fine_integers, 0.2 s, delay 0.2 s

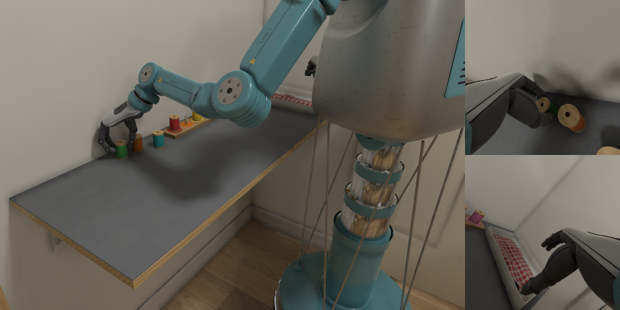R 381 -63 136, 46 -22 -86, 78 -36 51, 90, tips 16 -5 125, 21 99 125, 4 100 125. L 358 617 34, 11 0 -99, -21 -98 -2, 27, tips 15 -24 124, 22 -66 126, 4 -66 125. Base. Camera -520 757 461, 77 -43 -47, -48 -88 3
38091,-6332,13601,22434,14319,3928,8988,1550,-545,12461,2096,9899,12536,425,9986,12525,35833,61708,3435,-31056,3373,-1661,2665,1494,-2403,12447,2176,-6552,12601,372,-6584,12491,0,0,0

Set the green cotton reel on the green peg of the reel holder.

38117,-6323,13588,22434,14319,3928,9051,1549,-565,12456,2095,9983,12572,423,9971,12525,35873,61708,4949,-31057,3372,-1661,1179,1599,-3124,12351,2117,-5996,12485,378,-6536,12507,-3,-2,3
